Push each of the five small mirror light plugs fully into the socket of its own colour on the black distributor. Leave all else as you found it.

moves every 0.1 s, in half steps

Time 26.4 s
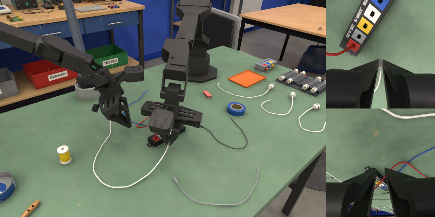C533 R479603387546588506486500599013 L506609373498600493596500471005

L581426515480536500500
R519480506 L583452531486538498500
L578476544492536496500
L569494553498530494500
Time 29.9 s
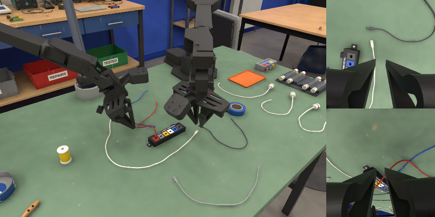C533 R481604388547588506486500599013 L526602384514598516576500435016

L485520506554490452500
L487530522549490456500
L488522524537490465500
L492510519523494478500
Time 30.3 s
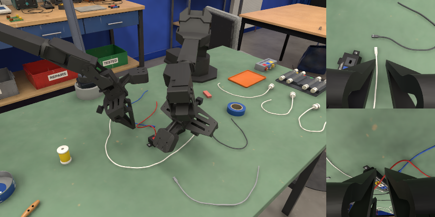C533 R481604388547588506486500599013 L525608387535582546580500439016

L493496508509496488500
L496488501501498494500
hold
hold
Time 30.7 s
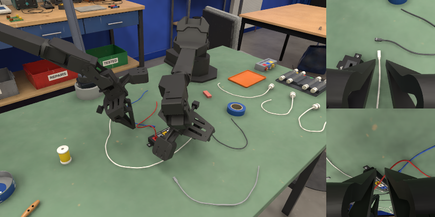C533 R481604388547588506486500599013 L524610389538577552581500441016

L502482499493494500500
L508480504491488502500
L514486512492482503500
L520484513491480504500
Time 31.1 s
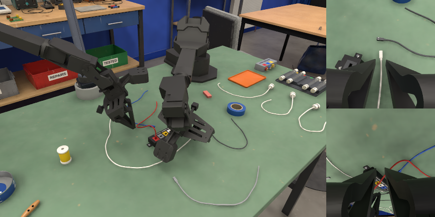C533 R481604388547588506486500599013 L525612390536576554583500444016

L519482508
L514480505
hold
hold
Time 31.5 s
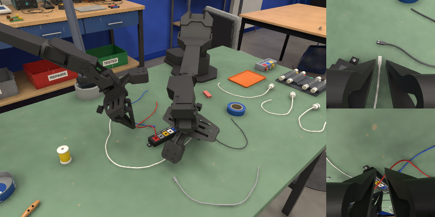C533 R481604388547588506486500599013 L527614393532577555586500449016

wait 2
L497468492
L495474494492500499500
L495488496494502499500
L494500499497502500500
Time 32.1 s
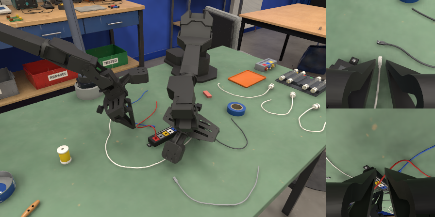C533 R481604388547588506486500599013 L527615393533577555586500449016

L493504500
L493508500
hold
hold
L493508500500500503484
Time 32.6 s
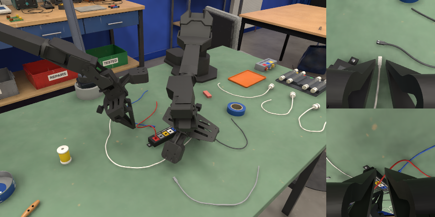C533 R481604388547588506486500599013 L527615393533577555586499449016

hold
hold
hold
L488508504501502502500
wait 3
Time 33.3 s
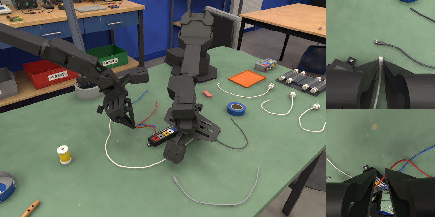C533 R481604388547588506486500599013 L528615393533577554586499449005

R504464499501500492540 L491480492492500503500
R495450494500500490540 L495454479486502505500
R482442489500500490540 L494436472482506513500
R474436485500500490539 L492420469483512525500
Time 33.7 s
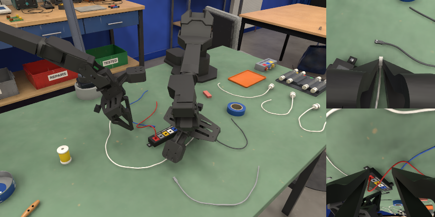C533 R479602387547588506486500599040 L527613392532579553585500448005

R477440482 L486414468485526541500
R482450486 L481420472493538555500
L476430478497548567500
L470436483500556574500
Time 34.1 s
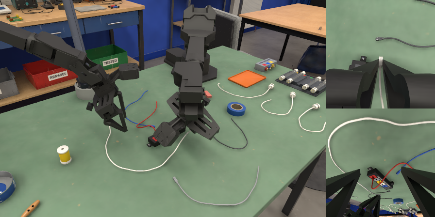C533 R475600386547588506486500599066 L524607390518585550568526431005

L469438485498560578500
L469438485496562578500
R506462495 L471438484493562578500
L471438484488562578500
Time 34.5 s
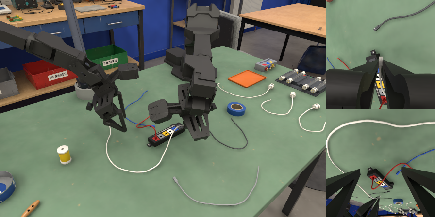C533 R475600386547588506486500599066 L519604389498586550522549416005

L472438486487562580500
L473438487482562580500
L474440492480562580500
L475446496480560580500
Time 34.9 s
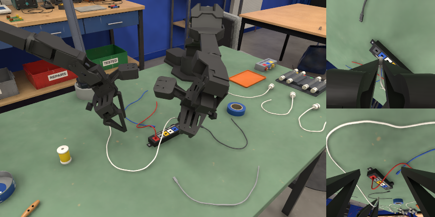C533 R475600386547588506486500599066 L514601389478583551469544416005

L474454499480558580500
L476462501478556578500
L479462498474552576500
L479462498470546570500
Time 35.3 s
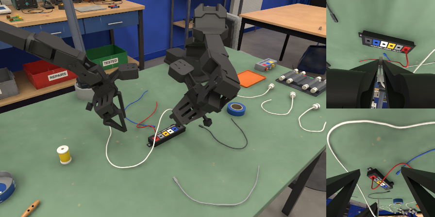C533 R475600386547588506486500599066 L510598389461576552430512430005

L477478502475536556500
L475498506480524540500
L478516511489514523500
L486528511496506511500
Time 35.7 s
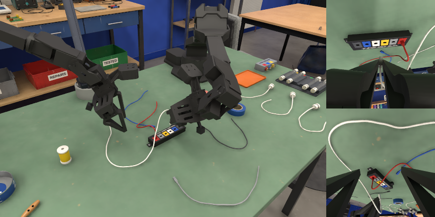C533 R475600386547588506486500599066 L507602390453570553421492440005

L490520507
L491510504
L491502502
hold
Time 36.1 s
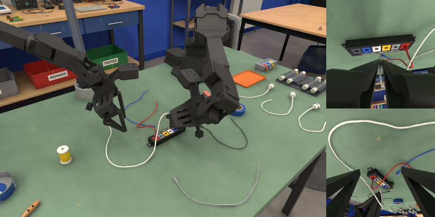C533 R475600386547588506486500599066 L507605391452570553421491439005

hold
hold
L493488498497502500500
L495486494
L496490495499500496500
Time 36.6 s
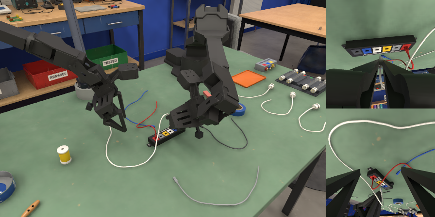C533 R475600386547588506486500599066 L507606391452570554421492439005

L496492495500500493500
L493496498500500493500
L492498499500502493500
L490496497499502496500
